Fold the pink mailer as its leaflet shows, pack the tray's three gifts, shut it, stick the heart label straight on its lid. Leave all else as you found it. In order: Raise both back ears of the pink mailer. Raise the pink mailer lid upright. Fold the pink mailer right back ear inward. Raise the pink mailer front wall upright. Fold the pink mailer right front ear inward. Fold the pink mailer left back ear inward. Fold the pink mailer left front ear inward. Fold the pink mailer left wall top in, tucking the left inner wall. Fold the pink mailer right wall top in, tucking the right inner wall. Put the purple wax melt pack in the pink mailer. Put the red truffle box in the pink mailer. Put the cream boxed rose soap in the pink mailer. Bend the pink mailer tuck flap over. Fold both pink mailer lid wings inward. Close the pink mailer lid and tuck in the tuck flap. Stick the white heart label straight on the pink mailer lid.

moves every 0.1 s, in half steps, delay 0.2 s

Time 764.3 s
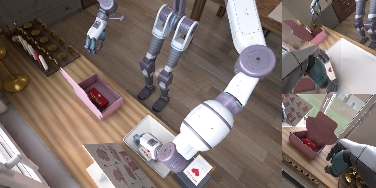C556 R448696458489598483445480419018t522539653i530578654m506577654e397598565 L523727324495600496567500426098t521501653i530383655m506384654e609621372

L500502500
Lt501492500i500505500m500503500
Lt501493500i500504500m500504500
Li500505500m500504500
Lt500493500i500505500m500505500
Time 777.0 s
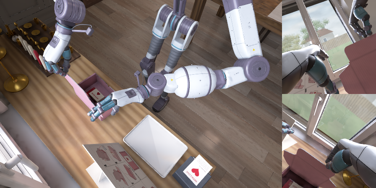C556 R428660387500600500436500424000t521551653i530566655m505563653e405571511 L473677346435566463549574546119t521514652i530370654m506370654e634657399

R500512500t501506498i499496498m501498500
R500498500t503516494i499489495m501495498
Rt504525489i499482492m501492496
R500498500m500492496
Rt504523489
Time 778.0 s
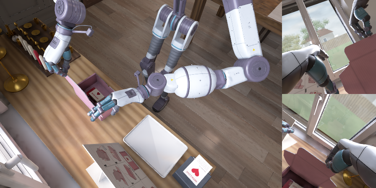C556 R428660387500600500436500424000t521554651i531564654m506561653e405572511 L473677346435566463549574546119t521514652i530370654m506370654e634657399

R510510511t499495501i500503502m500503502
R513512514t500499500i499500500m500502501
R517514519i499498499m500499500
R522518522498500501500t500501501
R524518526495500504500i499497499e494506513
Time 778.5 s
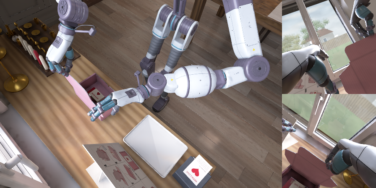C556 R430661389500600500436500423000t521552650i532567655m505562653e404573512 L473677346435566463549574546119t521514652i530370654m506370654e634657399

R526520527492500507500t501501501e494508513
R526524527492500507500e494512513
R524524528492502507500e494518513
R524524528490502508500e494520513
R524530526488500508500t501501500i499496498m501498500e493526511
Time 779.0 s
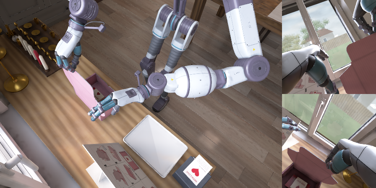C556 R436661395495600494436492424000t520553651i530567655m505563653e403573516 L473677346435566463549574546119t521514652i530370654m506370654e634657399

R521536524485500512500e494532506
R520542523484500514500e497540503
R520540521482500515500e499544503
R517532518480500515500e500542500
R515536518481500517500e502548495
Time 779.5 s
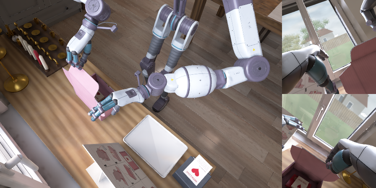C556 R442666401485597483437477426000t521552651i530566654m506563654e402579518 L473678346435566464549574546119t521514652i530370654m506370654e634657399

R513538514479500518500e504552492
R510536511477502519500t501503500e508552491
R510540509477500519500e509556489
R506540506477500520500e511556488
R504540505477500519500e512556485
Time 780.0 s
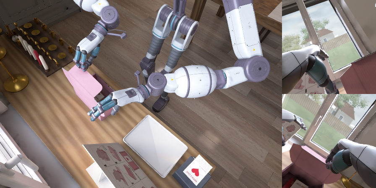C556 R445673405471589466442455432000t521552652i530566654m506563654e402590517 L473677346435566463549574546119t521514652i530370654m506370654e634657399

R503538503477500519500i500496499e514554485
R501540502477500519500e515556482
R494538496477500519500m500499499e517562488
R491538492477500519500t501503499e517576500
R490536489477500519500t501504498i500495498e518586511
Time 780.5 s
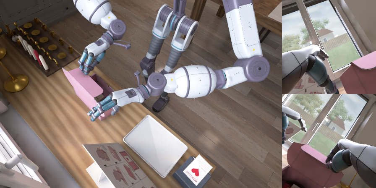C556 R446680405457574449452433443000t521552652i530567654m506563654e405603514 L473677346435566463549574546119t521514652i530370654m506370654e634657399

R493532492482500515500t501505498i500494498e517572511
Rt501506498m500498499e511538507
R497506499497500503500t501507498i499493498m500497499
Rt502507498i499493497
Rt502508498i499492497
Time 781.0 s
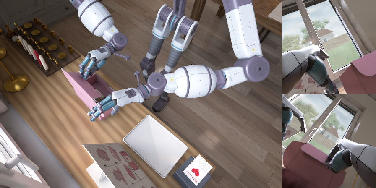C556 R444687403448559439462419455000t521553652i530566654m506563654e408619515 L473677346435566463549574546119t521514652i530370654m506370654e634657399

R506490504503500497500t502505498i500495498m500500499 Lt500497501i500506501m500504500
R515466514508500493500t501492500i500507500m500509500 Lt500493501i500510501m500507500
R514454542511494490500t500477502i500518501m500526503e473456539 Lt500490501i500512501m500510500
R502462580511486490500t501477503i500522501m500520502e460444579 Lt500489501i500511500m500511500
R470482586506480494500t500479501i500518500m500514500 Lt500490500i500510500m500511500
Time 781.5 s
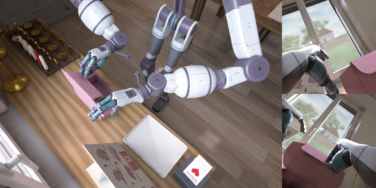C556 R445684405449561440460421453000t521553651i530567654m506565653e407617517 L473677346435566463549574546116t521511653i530376655m506373654e634657399

R430496562501482496500m500511498e465472637 Lt500490500i500511500m500511500
R400504536499484496500m500507499 Lt500489500i500511500m500511500
R391508527499486496500m500503500 Lt500489500i500511500m500511500
R400510515499486496500e487466585 Lt500489500i500511500m500511500
R411512499499490496500e492474551 Lt500490500i500511500m500511500
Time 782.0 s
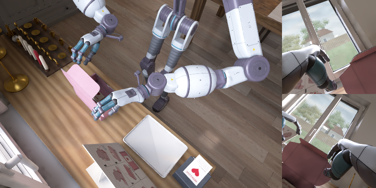C556 R435679420460567437463425444044t521526653i530590654m506592654e399607544 L473677346434566463549574546083t521495653i530394655m506390654e634657399

R418512484499490496500e496482527 L485516494t500490500i500505500m500511500
R419514479497492497500 L459542485t500490500i500505500m500505500
R428516474497498497500e503516514 L452552485t500492500i500503500m500505500
R446514466496510493500e505534490 L470532491t500497500m500504500
R462506456495520491500e506532462 L492506496t500501500m500501500
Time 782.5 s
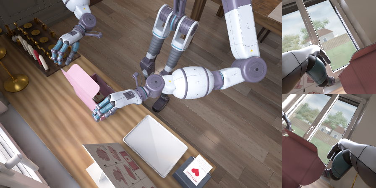C556 R413682419469567432467426442044t521526653i530590654m506590655e397601557 L469681345434566463549574546052t521479653i530407655m506406654e630660400

R473506452496524493500e508526444 Lt500497499i500504499m500502499
R480504460496520495500e507520453 L504500501t500499500i500501500m500501500
R488502479e504512473 Lt500498500i500502500m500501500
Re501506491 Lt501494499i500503499m500502500
Lt501500500i500499500m500500501
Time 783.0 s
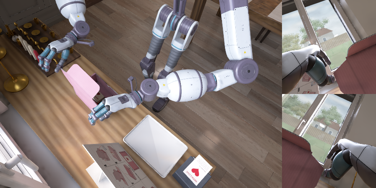C556 R402684409464566434455426450044t521526653i530590654m506590655e398608549 L466684343434566463549574546044t521474653i529411654m506409654e626663402

Lt500501500
Lm500499500
hold
R501502497 L502502499
hold
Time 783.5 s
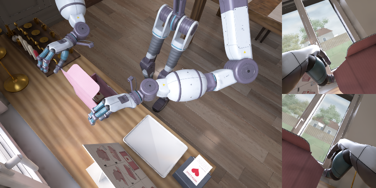C556 R401684409463566435454426451044t521526653i530590654m506590655e398608549 L466685344435566463549574546043t522474653i529410654m506410655e626663402

hold
hold
hold
hold
Le496520518
R500500500 Le491540537
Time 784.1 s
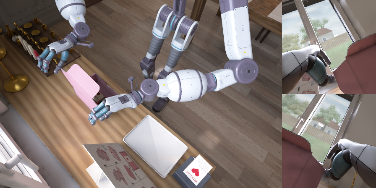C556 R401685409463566435454426451044t521526653i530590654m506590655e398608548 L466685344435566463549574546044t522474653i530410655m506410654e626663402

Le487550549
Le485548549
Le483546548
Le480542547
Le480540545
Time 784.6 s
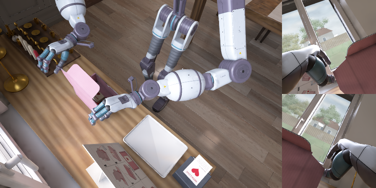C556 R401684409463566435454426451044t521526653i530590654m506590655e398608548 L466685344434566464549574546044t522474653i530410655m506410654e624672410

L499496498e477536544
Le477536544
Le474534543
Le474534543
Le473532543
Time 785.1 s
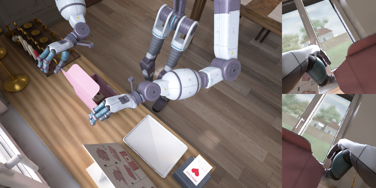C556 R401685409463566435454426451044t521526653i530590654m506590655e399608548 L466685344434566464549574546044t522474653i530410655m506410654e619681421

Le471530544
Le467528545
Le463528547
Le461528547
Le458528550
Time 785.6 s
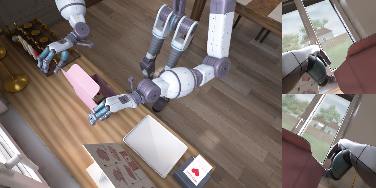C556 R401684409463566435454426451044t521526653i530590654m506590655e398608548 L466685344434566464549574546044t522474653i530410655m506410654e612689431

L502500499e452526552
Le447524554
L499498498e439524557
Le432522559
Le425518564
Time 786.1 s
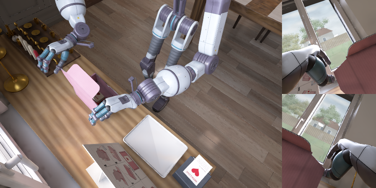C556 R401684409463566435454426451044t521526653i530590654m506590655e399608548 L466685344434566464549574546044t522474653i530410655m506410654e601695444

L500498500e424514562
Le447508542
hold
hold
Le498498501
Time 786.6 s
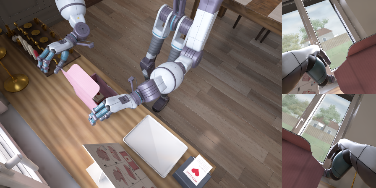C556 R401685409463566435454426451044t521526653i530590654m506590655e398609548 L466685344434566464549574546044t522474653i530410655m506410654e585700458

hold
R501500497 L497500503
R509502490 L491502510
R519502487 L486502515e505502502
R525504493 L493504523501500497500e519502500
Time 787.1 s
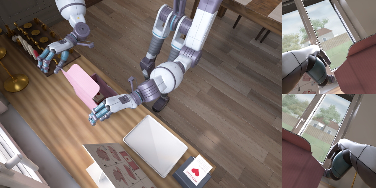C556 R401685408463566435454426451044t521526653i530590654m506590655e399608548 L466685344435566464549574546044t522474653i530410655m506410654e584699459

R532506502503502497500 L505506532503500497500e528504507
R546506512504502494500t504499501 L513508544505498496500e526508525
R556508515506504492500t508498501 L514510554506496494500t506501501e518510540
R560512509508506491500t512498502 L509512556510496492500t509502501e505510547
R556510498509506489500t512499501 L499512553512496492500t509503501e501506540
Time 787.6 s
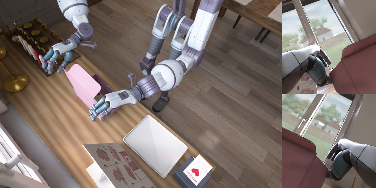C556 R407685409464568436453428450043t513527652i530590654m506590655e399609547 L466686350436568464551572547043t515473652i530410655m506410654e588700460

R549510489508502487500t509499501 L492512545514498493500t507502501e508502516
R538510489503496484500 L490510537516504497500t505502501e525498487
R526510491498490482500 L492508526520512502500e549492451
R514508493493486479500t501499500 L493508517522516507500e560484429
R510506492490482478500 L493508511524518509500t501501500e556480428
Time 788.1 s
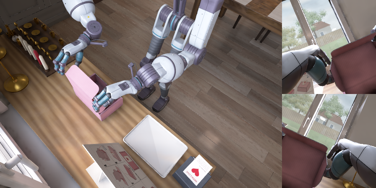C556 R421688409471575441445436446044t525525654i530590654m506590655e399610543 L467688363441576471555563555044t524474654i530410655m506410654e592701465

R510510492490482476500t500499500 L493510511525518511500e545480440
R509508490488482477500 L491510510524518513500
R507508489486484477500t500501500 L491510510522516514500t501500500
R507508489484484478500e503520520 L488508508522516514500t501500500i501500500
R508508491488482483500t500501500 L491508510517518513500
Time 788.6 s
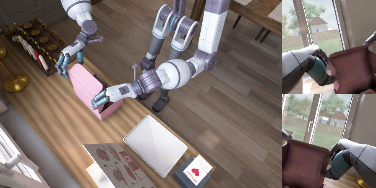C556 R425690407495574433442443442045t523525654i530590654m506590655e399611549 L465690367433574496558556558045t523475654i529410655m506410654e605697449

R512510498494476494500 L496510514506524506500t501500500
R515512501499472504500 L503512516496528501500
R518512504501470510500 L506512517489530499500t500500499
R518514504501470510500e505518520 L507516519489530499500
R517516507500474513500t501500499e509532526 L506516517487528500500
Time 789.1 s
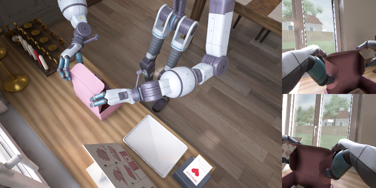C556 R428692406515569429448444435044t522526653i530590654m506590655e400614554 L463692371429569516565555552045t522475653i530409655m506410654e613690434

R517520511501476515500e512540530 L509518520485526499500t500501500
R517518511501478515500e514538527 L511518520485524499500t500497500i499504500m500501500
R516516509500480513500t500499500 L510516516487520500500t500492500i499507499m500502500
R510508505499488509500 L505510509492512501500t501489499i500509498m500504499
Rt500500501 L501506504t501491499m500503499
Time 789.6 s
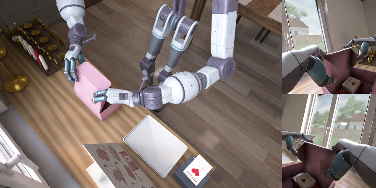C556 R433697408522573435472441425044t522526653i530590654m506590655e402621560 L466697376435572523575560528046t522475653i530408655m506410654e617685426

R499500498 Lt501495499i500507499
Lt500499500i500505500
Rt500502500 Lt500502500i500503500m500499501
R503504501499496504500t500503500 L501506504496504499500t500503501i500502500
R514518510500488517500 L511520513483512500500
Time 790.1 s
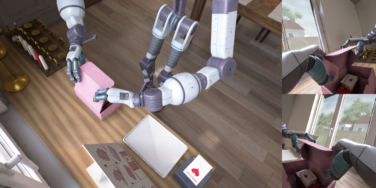C556 R435698409523573436478439423046t522524653i530590654m506590655e403623562 L467698377435573524576561521037t522469652i530410654m506413653e617685426

R521530518498480530500 L520534523469520502500t500502500m500499500
R526536525493480536500t500503500 L526540525464520506500
R516530528490484533500e501504508 L527534518467516507500i500503500
R498518530494492519500t500503499e498492513 L529522498480508505500
R476494529 L526508483t501499500
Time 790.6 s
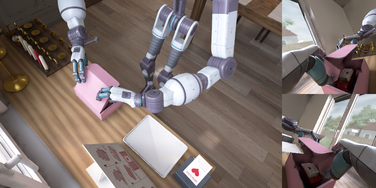C556 R438703412516576437498436423045t521525654i530590654m506590655e403625563 L470703380436575517576565502044t521474653i530408655m506412654e618686428

R462460526 L515502482
R465442521502502499500 Lt500501500i500502499m500498500
R480450515505508496500t500498500e500490544
R499470509506512494500e508512535
Li500503500
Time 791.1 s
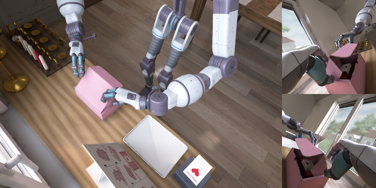C556 R433700419511575435507434425042t521528653i530590654m506590655e402619570 L475705378435575513575566493044t521473653i530408655m506411654e621686430

R501494497499504498500 Li501504500
L502502499i501504500
R500502500
Li500505499
R500500500 L500500500
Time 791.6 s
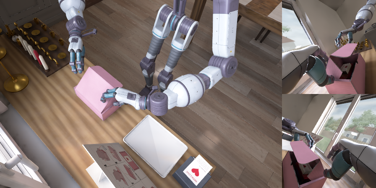C556 R432695420510576436500436423044t521526653i530590654m506590655e403621574 L475705378435575513575566493046t521475653i530408655m506409654e621686430

Li500506499
hold
hold
hold
R504490505503508497500 L500500500i499505500
R507480508508516493500 L498500501497500499500
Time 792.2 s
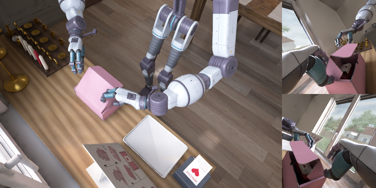C556 R432695420510576436500436423044t521526653i530590654m506590655e403621574 L475705378435575513575566493045t521475653i530409654m506409654e621686430

R511470509511522490500
R515468507513526487500
R516468509514532485500e481436470
R517464511516536484500
R518460511518538483500 Li500503499
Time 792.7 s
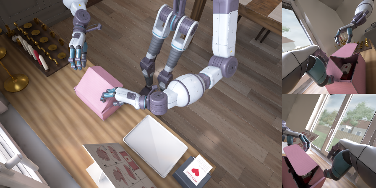C556 R434689422506580440481442421044t521526653i530590654m506590655e400612572 L475705378435575512575566493044t521475653i529411655m506409654e621686430

R521460512519538483500
R527468499525534485500e489454438 Li501502499
R539486478534526488500e490446396 Li501502500
R550498460543518489500e496440364
R553504452547516490500e506440350 Li500501500
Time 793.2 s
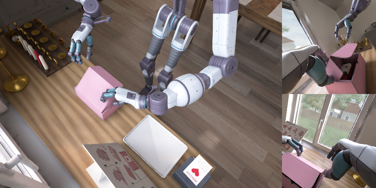C556 R440680425502589454449461423044t521526653i530590654m506590655e397599563 L475705379435575512575566493044t521475653i530411654m506409654e621686430

R553502452545516491500e518442348
R554504454545518491500e527448351
R552504455545518491500e538456358
R552504455545516491500e544464364 Li500501500
R542504462535512492500e538476396
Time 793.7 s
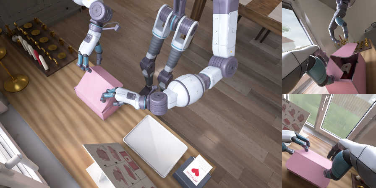C556 R453682415507599491435498424044t521526653i530590654m506590655e399585528 L475705378435575512575566493044t521475653i530411654m506409654e621686430

R523504481520508495500e522492446
hold
R499496503
hold
hold
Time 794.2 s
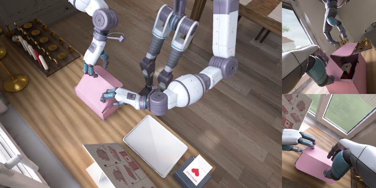C556 R460683410511599511430516431044t521526653i530590654m506590655e406580507 L475705378435575512575566493045t521475653i530410655m506409654e621686430

hold
R499498496 Li500501500
hold
hold
R500500500 Li500501500
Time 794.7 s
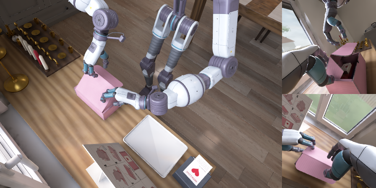C556 R460683410511599511430516431044t521526653i530590654m506590655e406580507 L475705378435575512575566493045t521475653i530410655m506409654e621686430

hold
R500502500498498501500t500497500i500502500m500502500
R501514502494496506500t500494500i500505500m500505500
R501528504491496510500
R504536505487494511500
R504538505487494513500e501526497 L501498497
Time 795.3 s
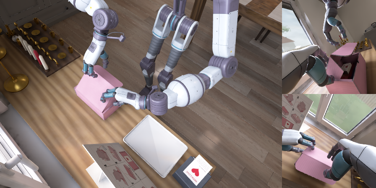C556 R460683410509599509430513429048t521524653i530592654m506592655e406581508 L475705378435575512575566493045t521475653i530410655m506409654e621686430

R502538506486494513500e503528497 L511482482
R503534503487494511500e501528497 L517466464499502498500
R503522503492496507500e500520500 L501470466499512484500
R501512502 L476484479500524468500i500499500
L460490482501530460500i500499500
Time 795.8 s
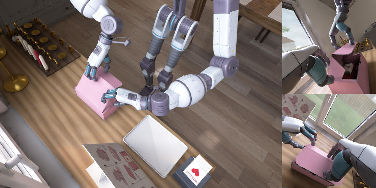C556 R460692411499600498434498425055t521520653i530595654m506596655e406588507 L477702375436576512575565492045t521475653i530411655m506409654e622684427

L459496485501530455500
Rt500501501 L459496486500530456500
L461492486498530456500
L460494488498530456500
L460494488500530456500
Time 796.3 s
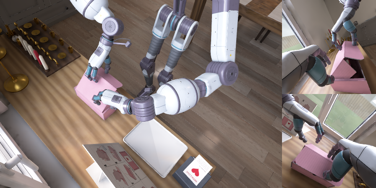C556 R460694411497600497434496425056t521519653i530595654m506596655e406589507 L470700371469592524588538473045t521475653i530410655m506409654e605670402

Rt500501500 L458496489500530456500
L456500490499528460500
L447514499498518475500
L437534509499506490500
Rt500501499 L433546515
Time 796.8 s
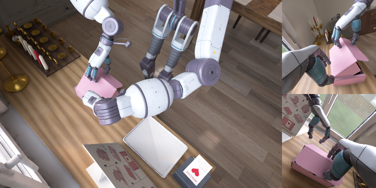C556 R460694411497600497434496425055t522520654i530595654m506596655e406589507 L461699368511596527586504449045t521475653i530410655m506409654e573653390

L432546513
L452546514
R500500500 L476550517
L489550517
R502502499499500503500t499500500 L493546515
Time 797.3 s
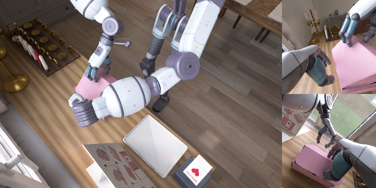C556 R460694411497600497434496425054t522521653i530595654m506596655e406589507 L446710371517595527584500446045t521475653i530410655m506409654e552650394

R501510502487500513500 L500538519
R501520502476500521500 L507530519
R500526500476500521500t500500501e509542490 L506516513
R496524493482500515500e511532488
R489522487490500508500e508520491
